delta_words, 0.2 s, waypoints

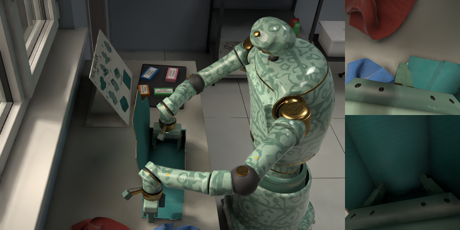R 18 1206 1262, 0 100 0, -100 0 5, 90. L -32 1205 898, -2 100 -7, 3 7 100, 0. Base. Camera 1941, 2 63 78, 100 -4 0

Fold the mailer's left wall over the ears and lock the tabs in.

R down 10 away 1 tipaway 0 open 1 L left 1 up 8 away 3 tipaway 0 open 2
